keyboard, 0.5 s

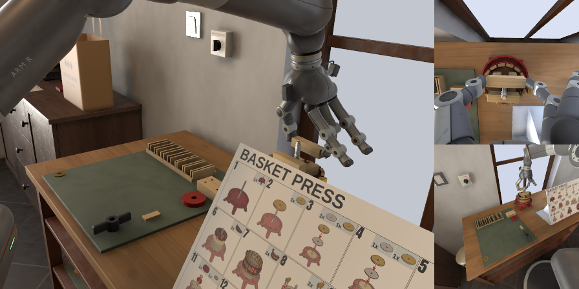R 215 312 808, 17 98 12, 59 0 -81, 79, tips 0 -53 176, 30 125 156, 0 49 180, -30 125 157. Base. Camera 1316, 1 38 93, 100 -3 0

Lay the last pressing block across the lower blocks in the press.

> a9 f19 s2 k1 l1 x15
